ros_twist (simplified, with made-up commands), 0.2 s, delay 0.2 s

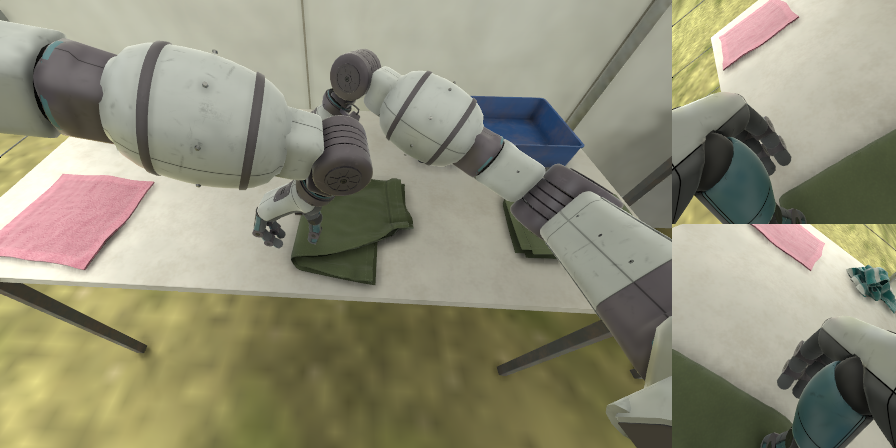R 766 -129 71, -2 -8 -100, 40 91 -9, 53, tips 21 21 153, 30 95 155, 6 95 154. L 571 -39 69, -3 -8 -100, -40 -91 9, 52, tips 21 -22 153, 30 -94 155, 6 -94 155. Base. Head -17 52. Camera 222 -22 537, 59 -18 -78, -29 -96 0

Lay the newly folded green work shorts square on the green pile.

right_twist: {linear: {x: 0.000, y: -0.001, z: -0.039}, angular: {x: 0.00, y: 0.00, z: 0.00}}
right_gripper: {position: 0.053}
right_thumb: {thumb_x: 0.000, thumb_y: 0.000, thumb_z: 0.000}
right_index: {index_x: 0.000, index_y: 0.000, index_z: 0.000}
right_middle: {middle_x: 0.000, middle_y: 0.000, middle_z: 0.000}
left_twist: {linear: {x: 0.000, y: -0.003, z: -0.037}, angular: {x: 0.00, y: -0.02, z: -0.06}}
left_gripper: {position: 0.052}
left_thumb: {thumb_x: 0.000, thumb_y: 0.000, thumb_z: 0.000}
left_index: {index_x: 0.000, index_y: 0.000, index_z: 0.000}
left_middle: {middle_x: 0.000, middle_y: 0.000, middle_z: 0.000}
cmd_vel: {linear: {x: 0.000, y: 0.000}, angular: {z: 0.00}}
head: {pan: 0.00, tilt: 0.00}
